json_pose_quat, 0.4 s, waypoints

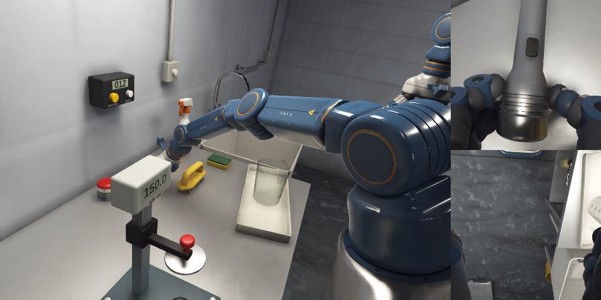R 444 63 428, 0 0 -100, 0 100 0, 115, tips 0 -72 116, 15 70 117, -15 70 117. L 366 777 51, 6 52 -85, 95 -29 -11, 36, tips 0 30 115, 15 -27 117, -16 -30 117. Camera -395 284 592, 86 29 -42, 38 -92 15
{"right": {"position": [0.444, 0.063, 0.428], "rotation": [0.000, 0.000, -1.000, 0.000], "gripper": 0.115, "thumb": [0.000, -0.072, 0.116], "index": [0.015, 0.070, 0.117], "middle": [-0.015, 0.070, 0.117]}, "left": {"position": [0.366, 0.777, 0.051], "rotation": [0.199, -0.782, -0.561, -0.183], "gripper": 0.036, "thumb": [0.000, 0.030, 0.115], "index": [0.015, -0.027, 0.117], "middle": [-0.016, -0.030, 0.117]}}

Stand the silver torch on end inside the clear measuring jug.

{"right": {"position": [0.443, 0.062, 0.428]}, "left": {"position": [0.366, 0.776, 0.148], "rotation": [0.161, -0.796, -0.567, -0.135], "gripper": 0.019, "thumb": [0.000, 0.022, 0.113], "index": [0.015, -0.019, 0.114], "middle": [-0.015, -0.025, 0.115]}}
